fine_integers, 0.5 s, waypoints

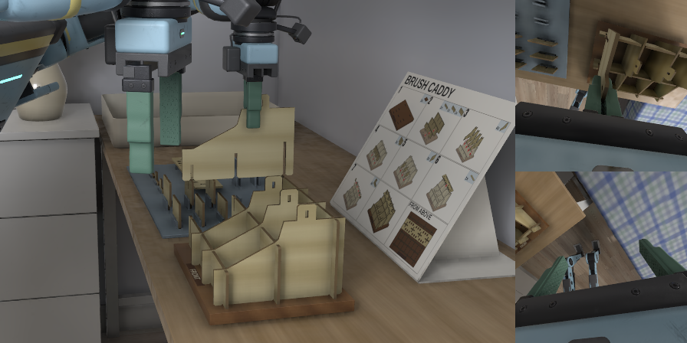R 462 -276 1042, 0 1 -100, 1 -100 -1, 110. L 497 206 983, 0 0 -100, 37 -93 0, 3. Base. Camera 637 -994 1200, -10 96 -24, 99 11 2
46204,-27575,104167,-31359,-152,72,11000,49668,20567,98297,-30819,-5903,14,347,0,0,0

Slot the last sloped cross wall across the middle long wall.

46207,-27596,104155,-31358,-150,74,11000,49669,20571,92474,-30816,-5906,14,49,-17,-19,3
